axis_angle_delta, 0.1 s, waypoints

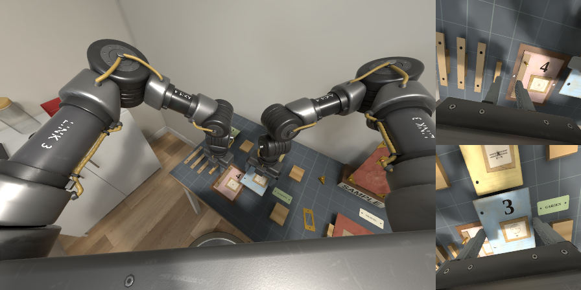R 386 -191 58, 0 -1 -100, -65 -76 0, 99. L 435 -26 55, 0 0 -100, -65 -76 -1, 30. Base. Camera 124 -6 609, 62 -4 -79, -6 -100 0

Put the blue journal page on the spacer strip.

right position: -0.6 4.8 -0.1; rotation: 0.75 0.08 0.66 0.3; gripper: 9.6
left position: 3.2 3.8 -0.2; rotation: -0.13 0.98 0.16 0.6
base: 0.0 0.0 0.0
